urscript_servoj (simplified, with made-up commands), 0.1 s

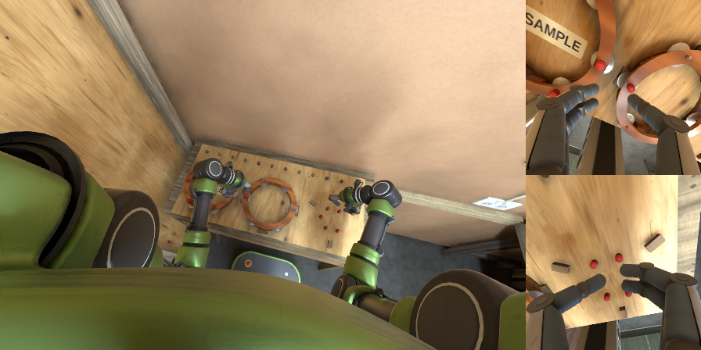R joints 15 -4 97 40 -96 88, 440 -245 82, 0 1 -100, -18 -98 -1, 18, tips 0 -18 129, 12 17 131, -12 17 131. L joints 9 -16 115 38 -87 107, 383 201 117, 0 0 -100, 41 -91 0, 40, tips 0 29 145, 12 -28 146, -12 -28 146. Torso joints 816. Base. Camera 93 15 941, 43 11 -90, 24 -97 0
right: servoj([0.2690, -0.0630, 1.6982, 0.7052, -1.6772, 1.5430])
right: rq_move(219)
right: set_thumb([0.000, -0.018, 0.129])
right: set_index([0.012, 0.017, 0.131])
right: set_middle([-0.012, 0.017, 0.131])
left: servoj([0.1613, -0.2812, 2.0022, 0.6688, -1.5207, 1.8653])
left: rq_move(174)
left: set_thumb([0.000, 0.029, 0.145])
left: set_index([0.012, -0.028, 0.146])
left: set_middle([-0.012, -0.028, 0.146])
set_torso([0.816])
set_base([0.000, 0.000, 0.0000])

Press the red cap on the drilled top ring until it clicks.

right: servoj([0.2896, -0.0514, 1.6357, 0.6930, -1.6509, 1.4930])
left: servoj([0.1450, -0.2842, 2.0028, 0.6679, -1.5093, 1.8759])
left: rq_move(175)
left: set_thumb([0.000, 0.028, 0.145])
